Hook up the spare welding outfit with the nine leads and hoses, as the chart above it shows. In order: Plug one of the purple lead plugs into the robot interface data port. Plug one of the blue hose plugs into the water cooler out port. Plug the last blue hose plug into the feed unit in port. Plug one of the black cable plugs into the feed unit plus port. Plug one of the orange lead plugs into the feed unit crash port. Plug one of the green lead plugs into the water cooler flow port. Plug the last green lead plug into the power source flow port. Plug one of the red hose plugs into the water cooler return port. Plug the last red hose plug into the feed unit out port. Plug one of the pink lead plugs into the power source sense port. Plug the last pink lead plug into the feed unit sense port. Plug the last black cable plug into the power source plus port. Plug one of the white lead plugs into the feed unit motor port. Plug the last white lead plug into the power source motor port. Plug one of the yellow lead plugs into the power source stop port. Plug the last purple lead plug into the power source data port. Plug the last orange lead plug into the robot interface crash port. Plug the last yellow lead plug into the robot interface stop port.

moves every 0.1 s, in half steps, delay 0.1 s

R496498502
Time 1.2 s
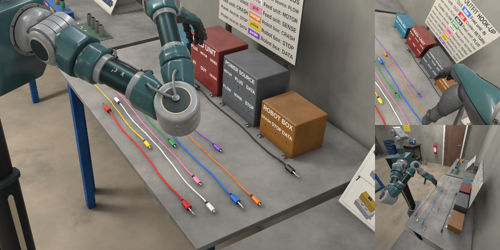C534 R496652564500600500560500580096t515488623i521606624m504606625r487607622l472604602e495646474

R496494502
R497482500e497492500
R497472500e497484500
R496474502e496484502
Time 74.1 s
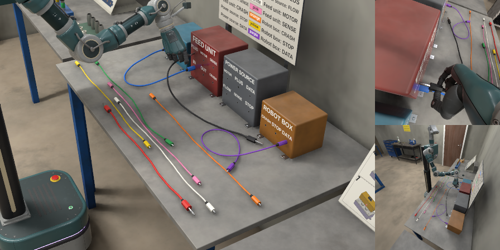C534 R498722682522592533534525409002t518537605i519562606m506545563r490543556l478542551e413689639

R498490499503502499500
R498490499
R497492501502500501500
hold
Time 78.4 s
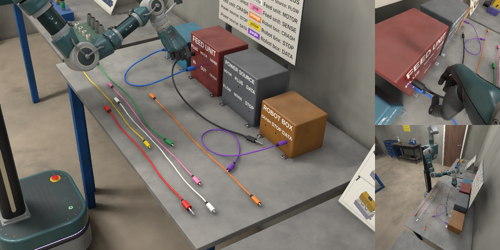C534 R494717676513592538569519430016t517526607i517569608m506544574r490541566l478539560e409692619

R474512475500450494500
R476512476500450494500
R476512476500450494500
R476514476502450492500
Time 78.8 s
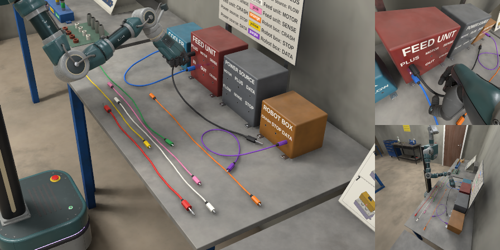C534 R489719671504592539589515456016t517526607i517569608m506544574r490540566l479539560e406690606

R478514476502450492500
R478512476502450494500
R478510476502450494500
R476512478504450495500e504454434
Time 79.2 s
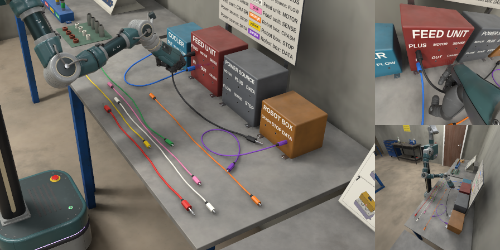C534 R484723666493592539599510496016t517526607i517569608m506544574r490540566l479539560e403683588

R476514478504450495500
R476514476504450495500
R476512476504450495500
R474514477506450495500
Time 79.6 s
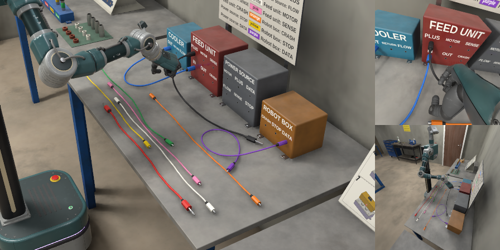C534 R479726661484592536596506528016t517526607i517569608m506544574r490540566l479539560e404676579

R474514477505450497500
R472514475505450497500
R472514475505448497500
R470520474507448498500
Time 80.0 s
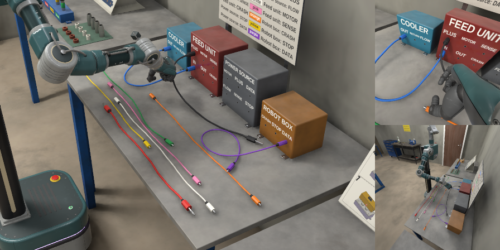C534 R473729655473591530576501565016t517526607i517569608m506544574r490540566l479539560e406668573

R471524478507450498500
R480530485505464497500
R489532494503478499500
R494522500
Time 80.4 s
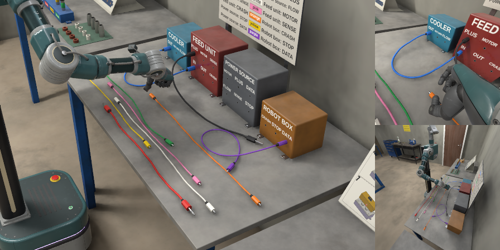C534 R469735651466591524553497584016t517526607i517569608m506544574r490540566l479539560e406672577

R496508501500496500500
hold
hold
R501512498497500501500
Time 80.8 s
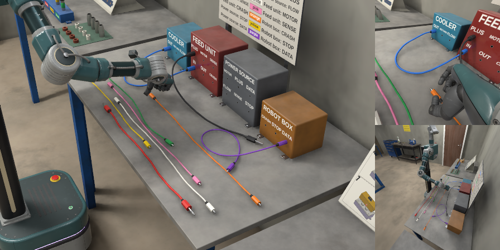C534 R468738651465591523551497586016t517526607i517569608m506544574r490540566l479539560e407673578

R503528497497500503500
R501534498497500503500
R498532499
R496524499
